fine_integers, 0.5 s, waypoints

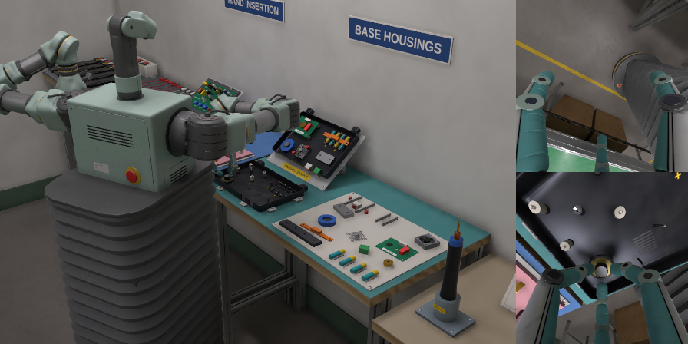R 485 16 817, 0 0 -100, -100 -9 0, 28, tips 0 -22 146, 19 11 146, -19 11 146. L 219 422 1041, 0 0 -100, 56 -83 0, 142, tips 0 82 147, 71 -41 147, -71 -41 147. Base. Camera -1076 -988 1711, 78 44 -44, 48 -88 -2
48526,1554,81729,23120,-21229,53,2805,0,-2184,14624,1873,1137,14631,-1933,1117,14615,21942,42150,104071,30010,9230,16,14210,0,8200,14657,7109,-4105,14653,-7109,-4104,14653,0,0,0

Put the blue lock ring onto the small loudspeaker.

47549,-2475,85015,23056,-21357,155,6403,0,-3984,14627,3461,1971,14634,-3489,2047,14617,21945,42160,104066,30011,9232,14,14210,0,8202,14656,7110,-4105,14652,-7109,-4105,14653,2,9,3
